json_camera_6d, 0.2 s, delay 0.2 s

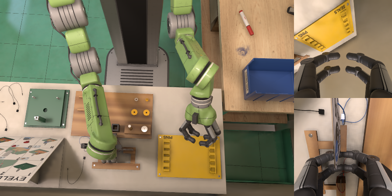R -148 205 958, -4 26 97, 1 -97 26, 0, tips 18 -6 130, 18 5 130, -18 5 130, -18 -6 130. L 176 145 794, 8 86 50, 83 22 -51, 13, tips 18 14 131, 18 -14 131, -18 -14 131, -18 14 131. Base. Camera 976, 0 -26 -97
{"right": {"position": [-0.148, 0.205, 0.958], "rotation": [-0.999, -0.018, -0.040, 0.008, -0.966, 0.257], "gripper": 0.000, "thumb": [0.018, -0.006, 0.130], "index": [0.018, 0.005, 0.130], "middle": [-0.018, 0.005, 0.130], "ring": [-0.018, -0.006, 0.130]}, "left": {"position": [0.176, 0.145, 0.794], "rotation": [0.550, -0.460, 0.697, 0.831, 0.223, -0.509], "gripper": 0.013, "thumb": [0.018, 0.014, 0.131], "index": [0.018, -0.014, 0.131], "middle": [-0.018, -0.014, 0.131], "ring": [-0.018, 0.014, 0.131]}, "base": [0.000, 0.000, 0.000]}

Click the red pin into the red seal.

{"right": {"position": [-0.144, 0.203, 0.956], "rotation": [-0.998, -0.056, -0.030, 0.046, -0.966, 0.255], "gripper": 0.001, "thumb": [0.018, 0.000, 0.126], "index": [0.018, -0.005, 0.124], "middle": [-0.018, -0.005, 0.124], "ring": [-0.018, 0.004, 0.124]}, "left": {"position": [0.176, 0.145, 0.794], "rotation": [0.550, -0.462, 0.696, 0.831, 0.221, -0.510], "gripper": 0.013, "thumb": [0.018, 0.015, 0.130], "index": [0.018, -0.014, 0.131], "middle": [-0.018, -0.014, 0.131], "ring": [-0.018, 0.014, 0.130]}, "base": [0.000, 0.000, 0.000]}
